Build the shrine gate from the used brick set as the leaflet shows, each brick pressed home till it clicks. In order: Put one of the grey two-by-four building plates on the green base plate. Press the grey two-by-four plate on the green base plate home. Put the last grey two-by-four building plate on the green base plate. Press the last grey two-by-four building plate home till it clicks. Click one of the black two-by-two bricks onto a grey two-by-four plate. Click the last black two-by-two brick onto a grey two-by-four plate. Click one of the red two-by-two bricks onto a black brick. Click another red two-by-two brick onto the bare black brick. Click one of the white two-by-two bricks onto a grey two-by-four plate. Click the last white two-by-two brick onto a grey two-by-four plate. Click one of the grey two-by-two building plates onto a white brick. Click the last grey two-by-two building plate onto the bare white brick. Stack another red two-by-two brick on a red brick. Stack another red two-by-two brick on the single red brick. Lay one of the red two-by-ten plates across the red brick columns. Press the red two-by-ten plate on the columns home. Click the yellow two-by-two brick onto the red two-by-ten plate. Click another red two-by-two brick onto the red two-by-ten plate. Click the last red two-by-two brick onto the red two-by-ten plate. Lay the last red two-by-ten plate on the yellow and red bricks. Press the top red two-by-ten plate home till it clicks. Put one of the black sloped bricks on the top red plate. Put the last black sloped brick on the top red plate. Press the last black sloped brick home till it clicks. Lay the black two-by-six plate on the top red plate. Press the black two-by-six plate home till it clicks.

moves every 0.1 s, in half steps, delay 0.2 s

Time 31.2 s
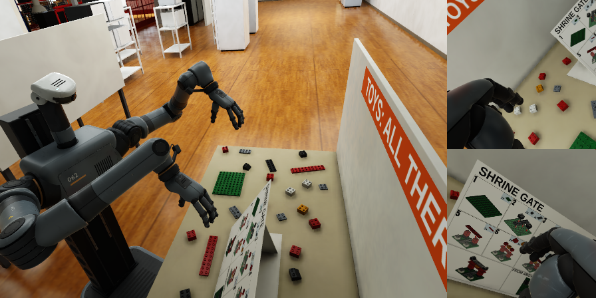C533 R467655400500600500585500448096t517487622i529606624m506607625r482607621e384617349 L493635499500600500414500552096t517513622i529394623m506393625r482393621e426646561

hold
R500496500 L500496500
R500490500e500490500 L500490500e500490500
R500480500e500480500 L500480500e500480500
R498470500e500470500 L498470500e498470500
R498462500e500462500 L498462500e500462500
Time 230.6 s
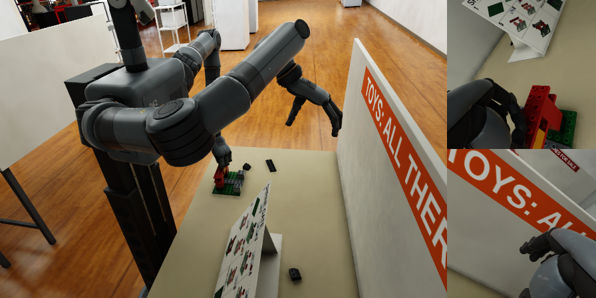C533 R553595411500600500592500461096t517487622i529606623m506607625r482607621e479558348 L484691501501600499447501585000t516460605i524451606m506456572r487460564e483568566

Li499511494m500500497r500500497
Lm500500497
L495522513m500500497r500499498
L496508507m500500497r500499498
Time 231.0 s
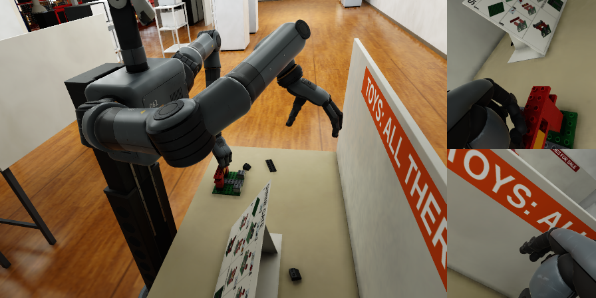C533 R553595411500600500592500461096t517487622i529606623m506607625r482607621e479558348 L484692500500600499447501585000t514458604i524453605m506456568r487460560e482569566

L500494500m500499498
L500482498m500499498r500499499
L500470498m500499499
L500464500500498500500t504496499i500502497m500500502r500500502
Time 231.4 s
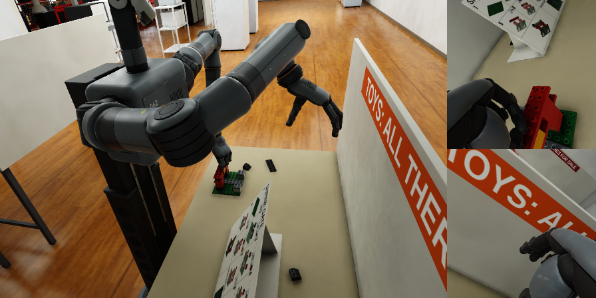C533 R553595412500600500592500461096t517487622i529606623m506607625r482607621e479558348 L484691500500600500447500585000t514457605i524453607m506456564r487459557e483568566

L504464503500492500500t501512502i501486502m500502507r500501505
L514464511500472500500t502522503i502477502m500501507r500501505
L524468521500450500500t500522502i502476502m500501508r500501506
L532486531500440500500t501515501m500500506r500501505
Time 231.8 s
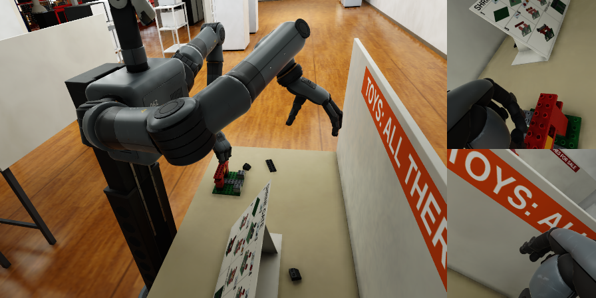C533 R553595412500600500592500461096t517487622i529606623m506607625r482607621e479558348 L484684501500600500445500583000t516460606i524449607m506456566r487459559e488560562

L536504534500438498500t501507500r500501504
L534514532500438498500t501503499r500500502
L531518529502436500500
L529518527502436500500
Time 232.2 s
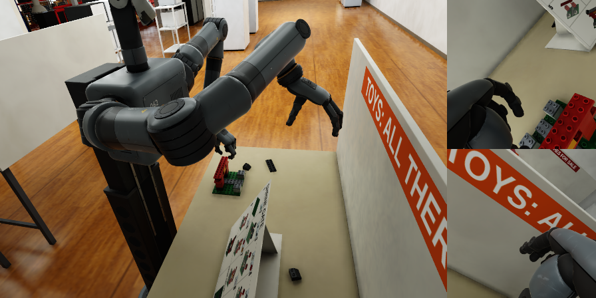C533 R553595412500600500592500461096t517487622i529606623m506607625r482607621e479558348 L491681506500600500417500555024t517482608i527425609m506457575r487460566e490557560

L529518527500438500500
L529518527500438498500
L530518525500438498500
L528520524502436500500
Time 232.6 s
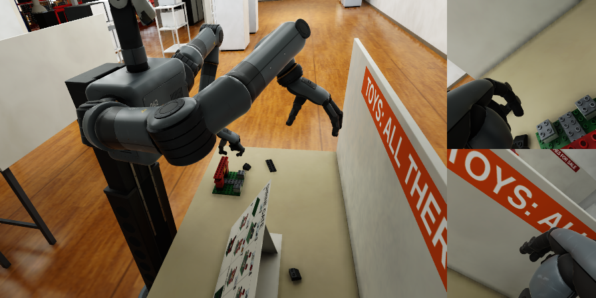C533 R553595412500600500592500461096t517487622i529606623m506607625r482607621e479558348 L497684512499600500401500512025t517483607i527425609m506457575r487460566e485564564

L528520524502436500500
L528524522500438500500
L527530520500438498500
L523538517502436498500e469584504
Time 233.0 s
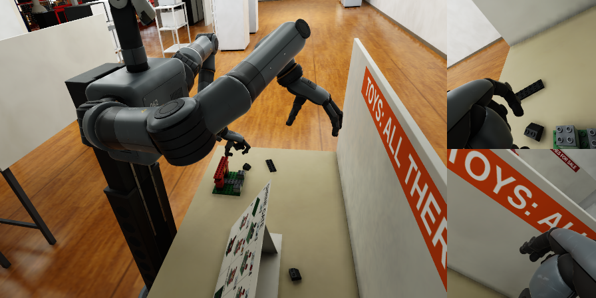C533 R553595412500600500592500461096t517487622i529606623m506607625r482607621e479558348 L504688518500600500406500466025t517483607i527425609m506457575r487460566e478573568

L520546514502438500500
L512548509500448500500
L507546506500456500500
L504536503500474500500
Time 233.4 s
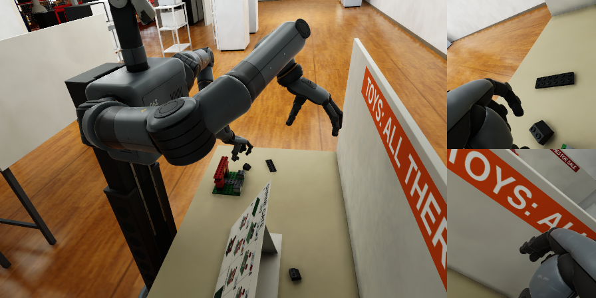C533 R553595412500600500592500461096t517487622i529606623m506607625r482607621e479558348 L509696522500600500431500427026t517483607i527425609m506457575r487460566e472590568

L502526500
L500514500
hold
hold
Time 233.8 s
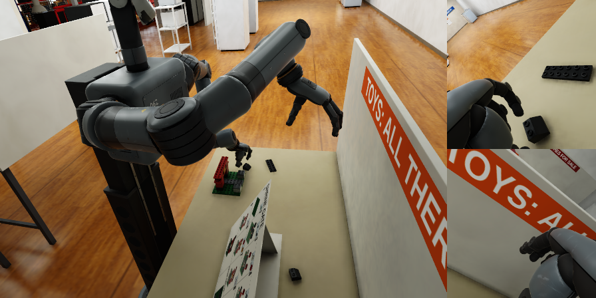C533 R553595412500600500592500461096t517487622i529606623m506607625r482607621e479558348 L510704522500600500448500414026t517483607i527425609m506457575r487460566e468601566

L507506508
L511512515500498500500
L513520517
L509528514500498500500
